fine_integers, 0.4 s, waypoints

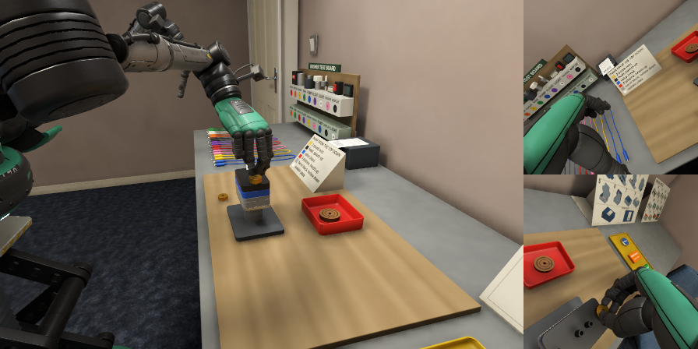R 567 -15 957, 0 0 -100, 46 -89 0, 4, tips 18 37 124, 23 59 125, 6 53 122, -10 40 66, -22 39 59. L 488 325 1068, 0 0 -100, -100 0 0, 96, tips 15 12 123, 21 -106 124, 4 -106 125, -12 -107 122, -28 -104 102. Camera 472 -537 1165, 19 90 -39, 98 -22 -3
56650,-1550,95712,-30475,-7480,21,413,1768,3651,12446,2334,5860,12528,588,5268,12247,-990,3986,6589,-2155,3894,5948,48848,32541,106793,22208,-22214,6,9600,1514,1202,12308,2107,-10567,12423,401,-10621,12530,-1250,-10690,12154,-2810,-10439,10220

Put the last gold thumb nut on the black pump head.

56107,427,96811,-29960,-9417,-103,3269,1493,2153,12450,2375,7260,12522,615,7220,12565,-998,4008,6514,-2121,3906,5930,48923,32514,106709,22198,-22215,-8,9600,1514,1202,12308,2107,-10567,12423,401,-10621,12530,-1250,-10690,12154,-2810,-10439,10220
